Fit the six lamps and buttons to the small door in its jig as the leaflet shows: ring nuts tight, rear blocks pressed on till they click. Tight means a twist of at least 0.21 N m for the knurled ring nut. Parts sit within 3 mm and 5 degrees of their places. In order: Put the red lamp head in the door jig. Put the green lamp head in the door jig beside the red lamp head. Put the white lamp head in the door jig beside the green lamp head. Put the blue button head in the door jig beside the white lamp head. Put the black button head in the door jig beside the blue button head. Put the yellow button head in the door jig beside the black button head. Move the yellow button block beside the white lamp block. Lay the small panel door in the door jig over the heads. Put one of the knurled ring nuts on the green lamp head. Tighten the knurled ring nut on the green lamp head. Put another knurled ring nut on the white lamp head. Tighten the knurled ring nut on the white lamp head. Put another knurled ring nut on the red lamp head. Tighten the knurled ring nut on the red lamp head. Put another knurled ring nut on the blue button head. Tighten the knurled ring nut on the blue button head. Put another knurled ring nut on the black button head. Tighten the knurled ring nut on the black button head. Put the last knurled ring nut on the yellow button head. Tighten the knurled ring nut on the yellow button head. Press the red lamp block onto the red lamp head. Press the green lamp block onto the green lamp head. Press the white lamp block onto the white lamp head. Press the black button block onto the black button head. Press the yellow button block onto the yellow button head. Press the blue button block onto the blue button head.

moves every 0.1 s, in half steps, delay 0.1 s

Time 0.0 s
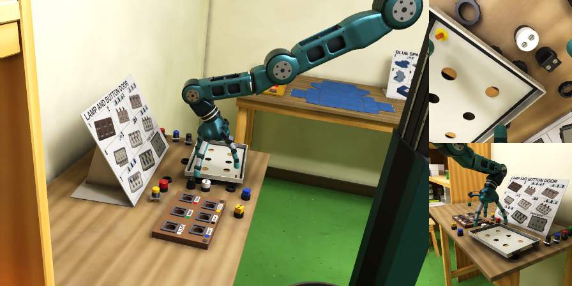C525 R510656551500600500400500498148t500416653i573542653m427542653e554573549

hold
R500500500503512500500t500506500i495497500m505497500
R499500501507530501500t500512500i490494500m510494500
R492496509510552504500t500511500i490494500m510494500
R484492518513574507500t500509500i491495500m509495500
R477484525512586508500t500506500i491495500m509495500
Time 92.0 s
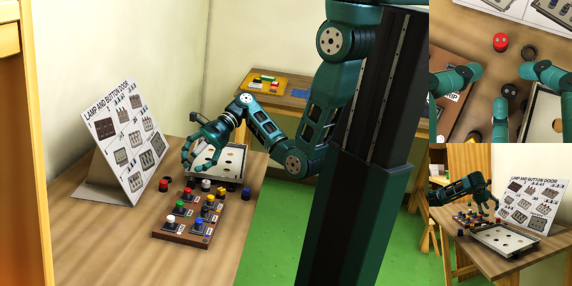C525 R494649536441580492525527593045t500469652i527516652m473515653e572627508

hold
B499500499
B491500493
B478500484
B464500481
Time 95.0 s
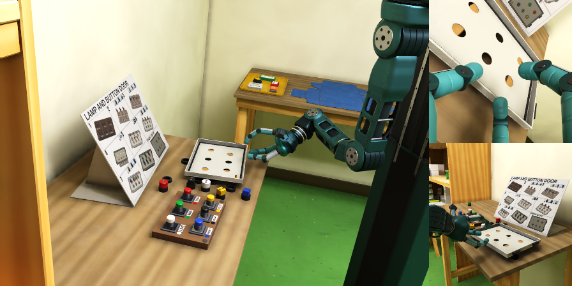C525 R546657579408537513499464593045t500469652i527516652m473515653e621627527

R507552493519494509500
R496534496509498502500
R496514499
R500502500501500499500
hold
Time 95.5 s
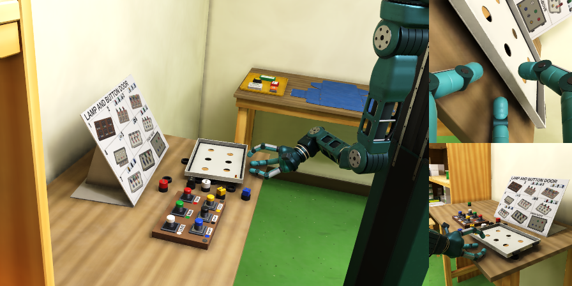C525 R548667577405529514498452588045t500469652i527516652m473515653e622627523

hold
hold
hold
R499500501
hold
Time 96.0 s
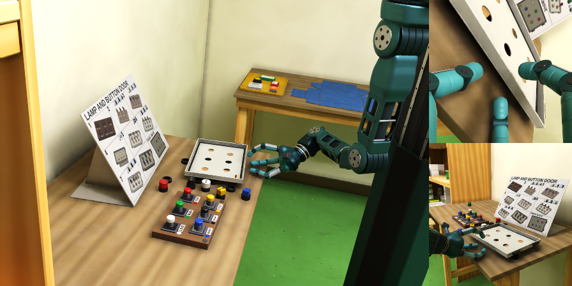C525 R548666578405529514498452588045t500469652i527516652m473515653e622627524

hold
R497500500m501500500
R490504496500498500500t500504500i496498500m505497500
R483508495
R479506497499498501500t500504500i496498500
R476502500i497498499m504498499
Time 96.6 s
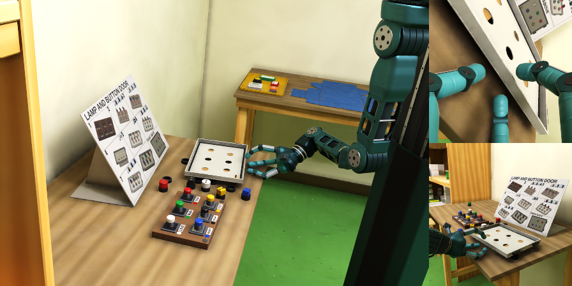C525 R546667577405529513497452588037t500473652i524514652m478513653e622627524

R476500502t500508498i490494496m510494496
R479500502t500513495i483490492m516491492
R487498502t500509497i489493496m512493495
R494498500500500500500t500499501i501501502m501499501
Rm497502502
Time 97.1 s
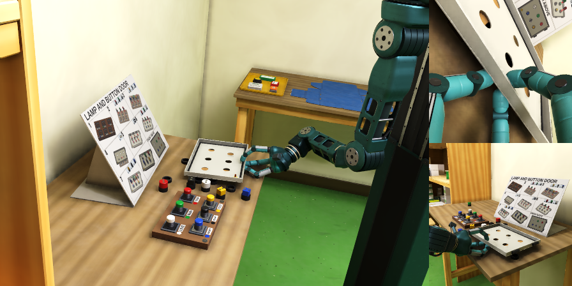C525 R540668577405529512497453588014t500483649i513507649m488507649e621627527

Rt500497502i503502502m498501502
Rt500497501i503502501m496502501
Ri503502501
Rt500503499i497498499m505497498
Rt500510496i489494495m513492494
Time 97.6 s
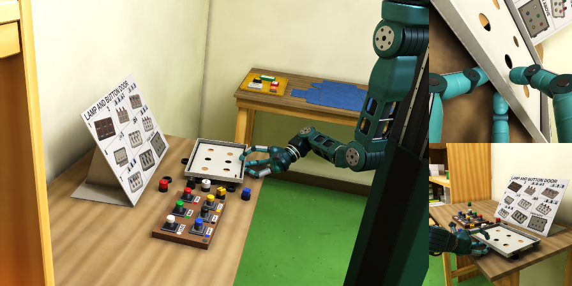C525 R540668577405529512497453588026t500477652i518510651m482511652e621627527

R501500501t500516493i482489490m520488489
Rt500514493i484490490m519489488
Rt500512494i484491489m517490488
R501500499i483490489m516491489
Rt500510496i482490489m517490489
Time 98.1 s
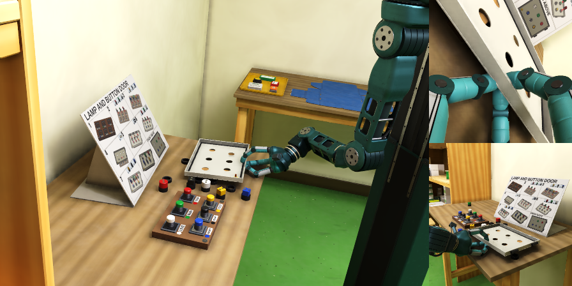C525 R540668577405529512497452588003t500490647i510506648m493504647e621627527

hold
hold
R501496499500500503500
R501494499502500507500
R501490501502500510500t500508495
R503488500502500513500
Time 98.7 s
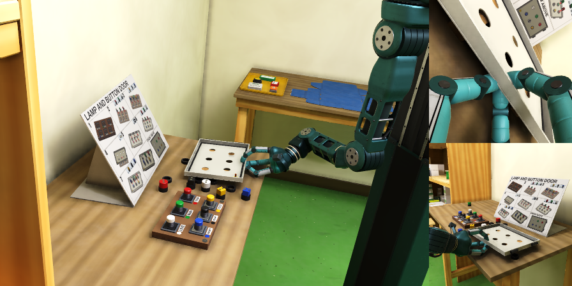C525 R541668577404527512498452588002t500492647i510506648m494504648e621627527

R501484499504500517500
R501482499502500518500t500509494i480488486m517490487
R503476500501500520500t500512492i476486482m519489484
R503472500502500521500t500514491i473484479m522487482
R501470499504500520500t500514490i471483476m523487480
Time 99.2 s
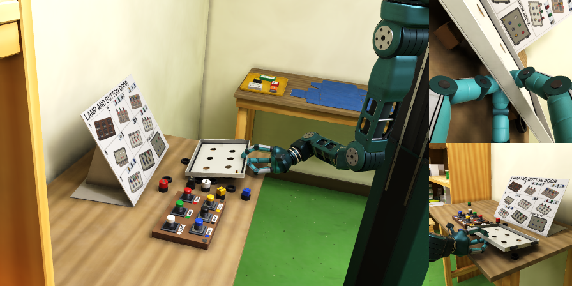C525 R541663577402513513505451587001t500493646i511507649m495503647e621627527

R500468500504500517500t500514491m523487481
R500468500504500517500i472484477
R501470499502500515500
R501470499500500511500
R501474501500500508500
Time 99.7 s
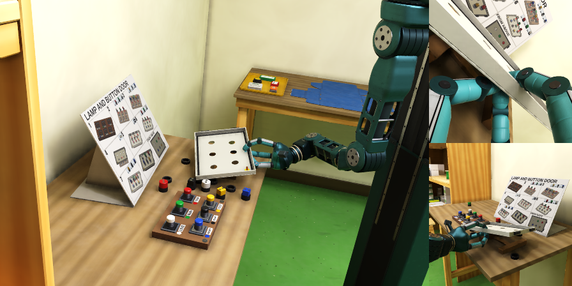C525 R541656577401500513511450586000t500494646i510506649m495503646e621627526

R501478501
R500484500
hold
R501494499500500506500
hold
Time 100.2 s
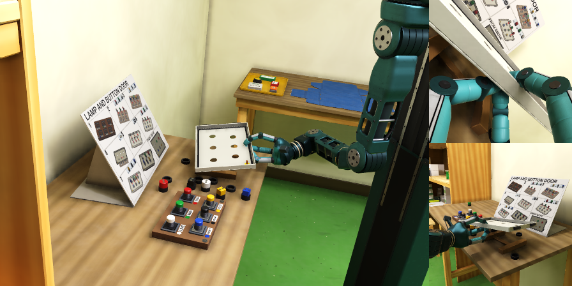C525 R540651578401498513512450586000t500494646i510506649m495503646e622627525

hold
hold
R500496500500500506500
R497496497
R486490492500502506500
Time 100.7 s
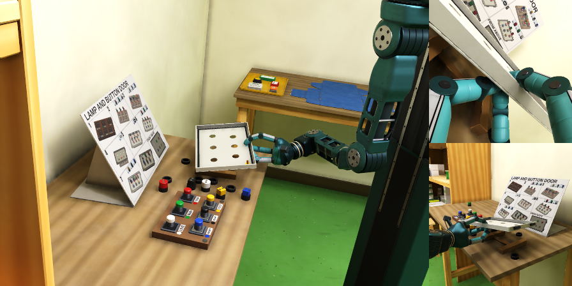C525 R541651578401497513513450586000t500494646i510506649m495503646e622627525

R470484483499504507500
R454478474496504507500
R443476467497504506500
R438472462499504507500
R437472459499504507500
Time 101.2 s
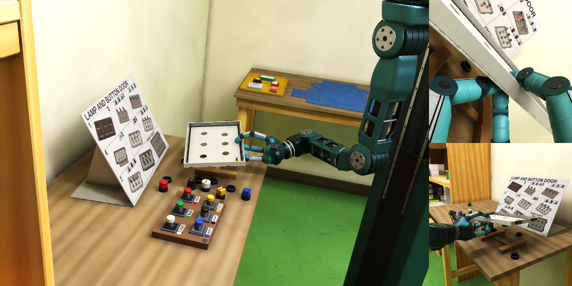C525 R531647573401495516517452586000t500494646i510506649m495503646e623627522

R437472456499504504500
R440472453499504504500
R445476447499504507500
R450478443499504507500
R455480437499504507500
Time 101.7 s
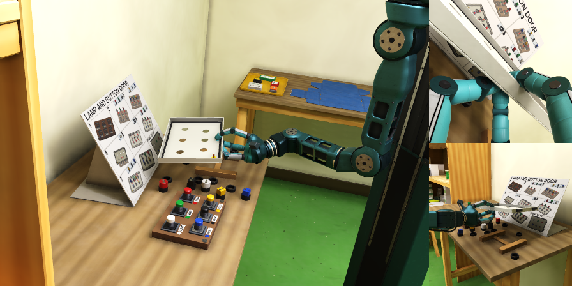C525 R513641561402494521521454586000t500494646i510506649m495503646e624627522

R460480431499506507500
R467482426499506507500
R474484425499506507500
R481484423499506507500
R490484420499506507500
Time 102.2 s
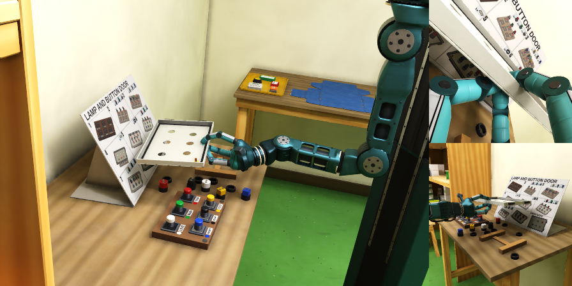C525 R503638542404491527528457586000t500494646i510506649m495503646e626627522

R498486419497504506500
R507488422497504506500
R513490430499504507500
R516490441
R516492447500502506500
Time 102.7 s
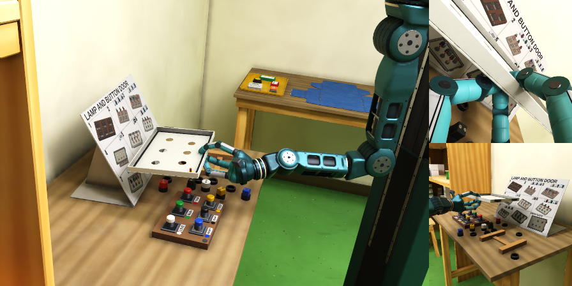C525 R503636522406490532534459585000t500494646i510506649m495503646e628627524

R516492453
R518494457
R520498461500502506500
R518498462
R521500460
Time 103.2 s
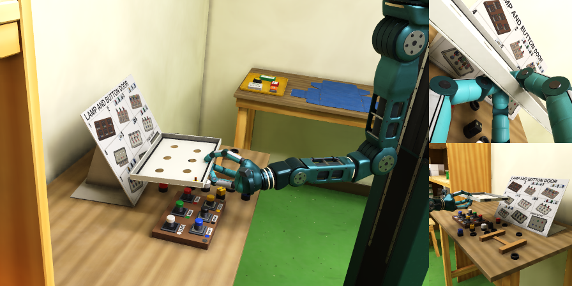C525 R507636510407490534535460585000t500494646i510506649m495503646e630627526

R524502462500502506500
R525502464
R525498461500504506500
R527498459500504506500
R525498464500504508500
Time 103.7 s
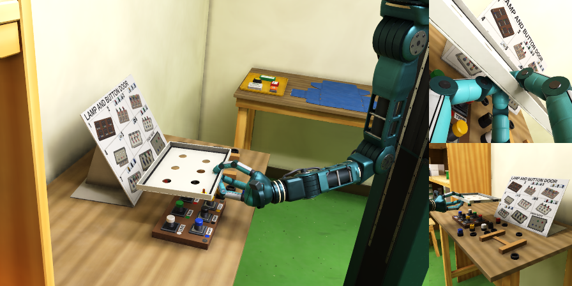C525 R514638498407489536538462584000t500494646i510506649m495503646e629627528

R521498471500506508500
R512496484
R504494496
hold
hold
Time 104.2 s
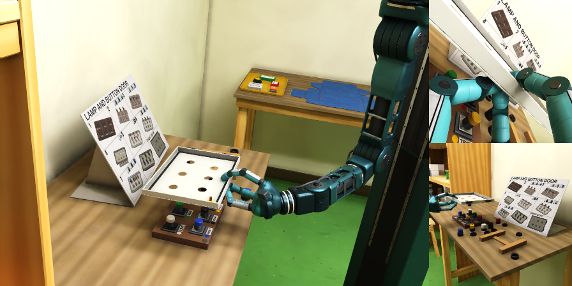C525 R518639492409487539541463583000t500494646i510506649m495503646e626627527

hold
hold
R503492500
R504490501
hold
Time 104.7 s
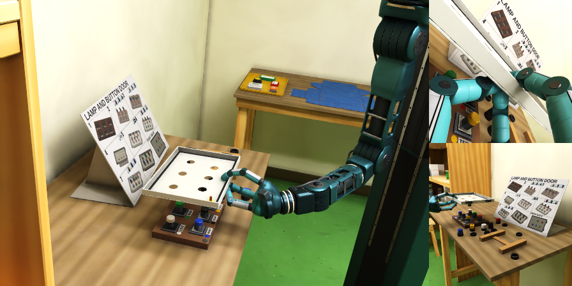C525 R518639492409487539541463583000t500494646i510506649m495503646e626627527

hold
hold
R500498500
R500508500e499514499
R500524500e499532499
R501536501e500542500
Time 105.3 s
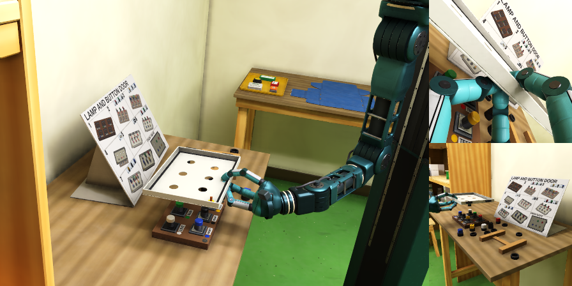C525 R518640492409487539541463583000t500494646i510506649m495503646e627628527

R501540501e499542499
R501536501e499540499
R500524500e500534500
Re500518500
hold
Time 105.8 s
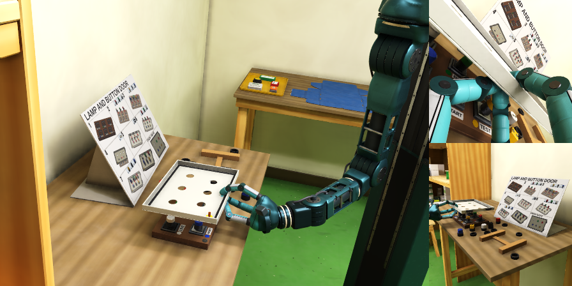C525 R518651492409487539541463583000t500494646i510506649m495503646e627639527

hold
hold
R500498500
R499510501500502503500
R497524503
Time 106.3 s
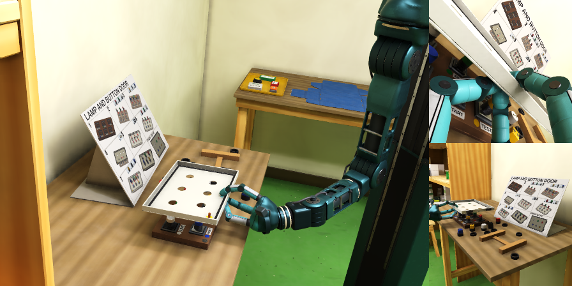C525 R518651492409487539541463583000t500494646i510506649m495503646e627639527

R499528501501502501500
R500524500
R500512500
hold
hold
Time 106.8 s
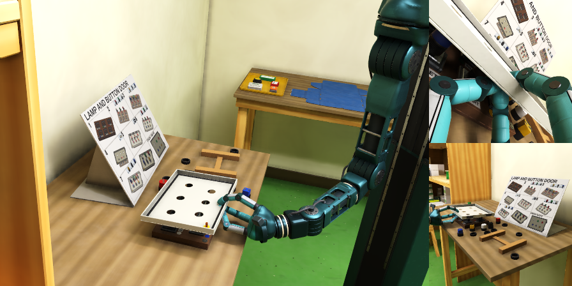C525 R518658492409488541542463583000t500494646i510506649m495503646e625640526

hold
R504496498502498504500
R506498497502496504500
R503500497501496501500
R500500500
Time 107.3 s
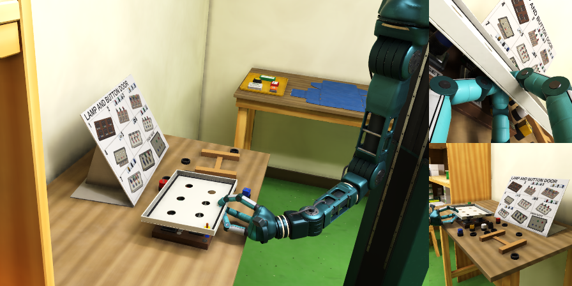C525 R518659492409488539541463583000t500494646i510506649m495503646e625640526

R501500501501500501500
R501500501500500500500
R500502500500500500500
R500502500500500500500
R501502501
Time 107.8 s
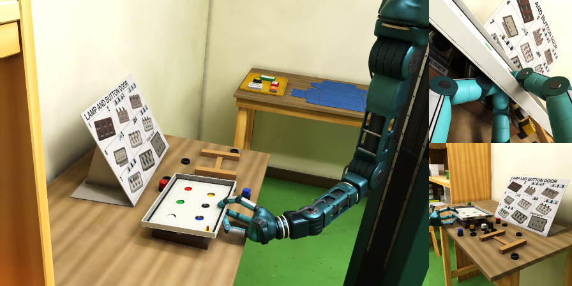C525 R518660492408491538539462584000t500494646i510506649m495503646e625640526

R501500501500500500500
R501500501
R501498499
R501498499500500503500
hold
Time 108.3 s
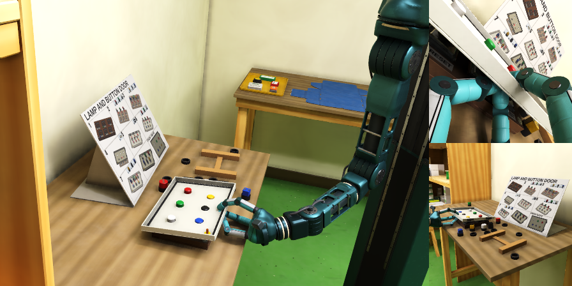C525 R518662492408493538538461584000t500494646i510506649m495503646e625640526

R501494501
hold
hold
R501496501500502497500
R501500501498502493500
R501500501498500490500
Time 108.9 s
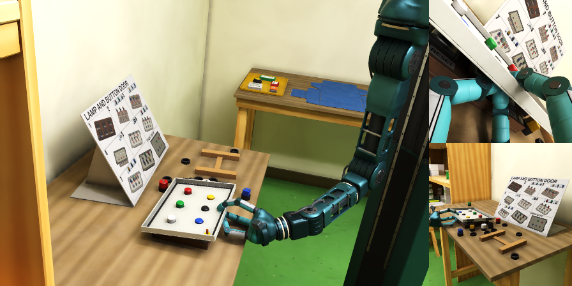C525 R518663492408496539537461584000t500494646i510506649m495503646e625640526

R501500501498500490500
R501502501497500489500
R501502501498500487500
R501502501497500486500
R500504500497500486500
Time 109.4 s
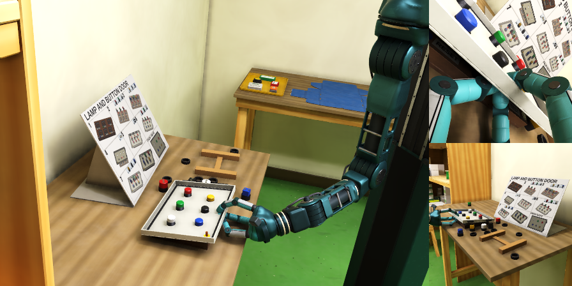C525 R518664492408508539533459585000t500493646i509505648m495503646e626639527

R500502500497500486500
R500500500495500487500
hold
hold
hold
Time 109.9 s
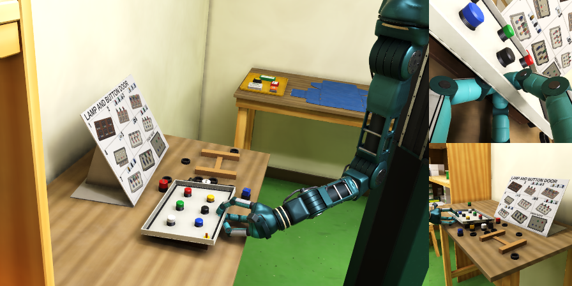C525 R518665492410519538528458586000t500493646i508505648m495503646e626640526

R503498500498500496500t500512492i478487482m519489484
R504496498t500501499i490494493m506496495
R507496498500500497500t500487505i507504502m490506504
R511496497503498497500t500483506i513507504m483510506
R513496498506498497500t500482506i514508505m483510506
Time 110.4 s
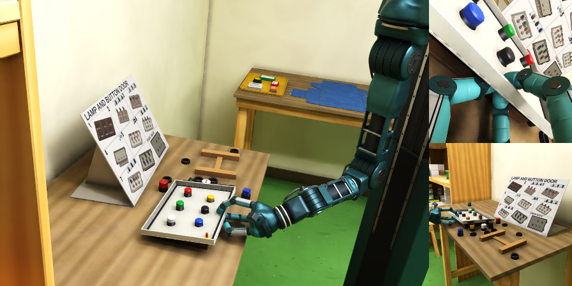C525 R519665492410521538527458586002t500490647i510506648m494504647e626640527

R511498497508498497500t500487503i510506503m486508504
R513500495508498497500t500491502i503502501m493504502
R515502495508498497500m499500500
R518500495508498497500t500499500m502499499
R527500495508498497500t500503499i498499500m504498499
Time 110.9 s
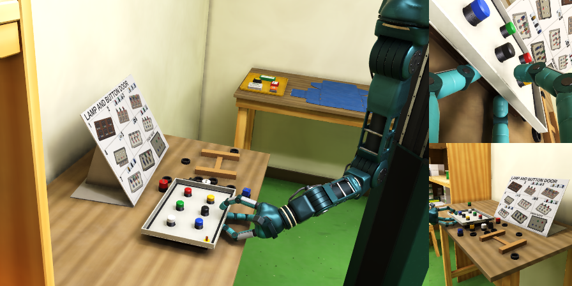C525 R522664491410521538524451584040t500469654i522513653m475514653e627639528

R534498493506500497500t500508497i494497498m507496497
R535496491504500498500t500511496i491495496m509495496
R529496492t500509497i491495496m509495496
R524496495t500499502i504502502m497502502
R513498498t500496502i507504503
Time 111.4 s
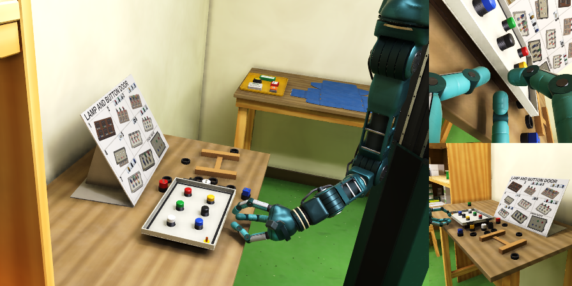C525 R530664489410521538522446582020t500479650i514508649m485509649e629639531

hold
R500500500
hold
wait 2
R499502499
R500504497
